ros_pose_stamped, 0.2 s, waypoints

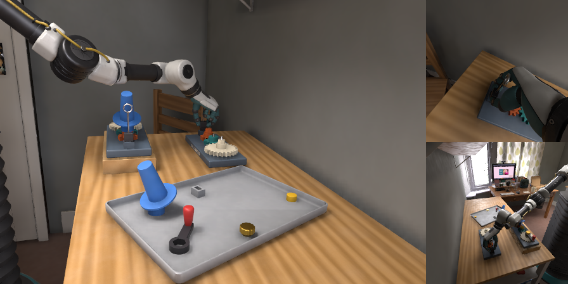R 523 -622 72, 24 18 -95, 58 -81 -1, 19, tips 15 30 124, 23 64 125, 6 64 125, -11 43 56, -22 42 51. Base. Camera -570 -996 354, 91 28 -29, 31 -95 4
pose: {position: {x: 0.5231, y: -0.6219, z: 0.0717}, orientation: {x: -0.942, y: -0.301, z: -0.142, w: 0.052}}
gripper: {position: 0.0187}
thumb: {thumb_x: 0.0149, thumb_y: 0.0304, thumb_z: 0.1244}
index: {index_x: 0.0233, index_y: 0.0640, index_z: 0.1255}
middle: {middle_x: 0.0062, middle_y: 0.0643, middle_z: 0.1248}
ring: {ring_x: -0.0105, ring_y: 0.0426, ring_z: 0.0557}
little: {little_x: -0.0220, little_y: 0.0415, little_z: 0.0512}
base: {forward: 0.0000, left: 0.0000, turn_left: 0.000}

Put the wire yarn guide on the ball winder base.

pose: {position: {x: 0.5227, y: -0.6223, z: 0.0644}, orientation: {x: -0.943, y: -0.297, z: -0.145, w: 0.049}}
gripper: {position: 0.0041}
thumb: {thumb_x: 0.0173, thumb_y: 0.0505, thumb_z: 0.1182}
index: {index_x: 0.0220, index_y: 0.0540, index_z: 0.1225}
middle: {middle_x: 0.0055, middle_y: 0.0552, middle_z: 0.1217}
ring: {ring_x: -0.0108, ring_y: 0.0428, ring_z: 0.0554}
little: {little_x: -0.0215, little_y: 0.0415, little_z: 0.0512}
base: {forward: 0.0000, left: -0.0001, turn_left: 0.000}
